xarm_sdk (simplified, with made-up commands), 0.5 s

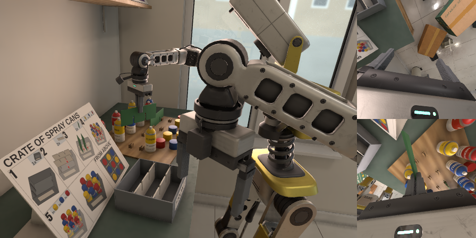R 504 -254 207, 1 1 -100, 58 -81 0, 3. L 386 394 308, 0 0 -100, -57 82 0, 110. Base. Camera 496 709 566, -15 -91 -38, -99 14 6
right.set_servo_cartesian([504.3, -253.8, 207.0, 179.9, -0.9, 35.6])
right.set_gripper_position(21)
left.set_servo_cartesian([385.8, 394.3, 308.4, -180.0, 0.1, -145.5])
left.set_gripper_position(850)
base.move(0.0, 0.0, 0.0)

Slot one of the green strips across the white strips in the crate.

right.set_servo_cartesian([491.6, -143.3, 193.9, 179.7, -1.9, 13.6])
right.set_gripper_position(0)
left.set_servo_cartesian([385.9, 394.4, 308.3, -180.0, 0.1, -145.5])
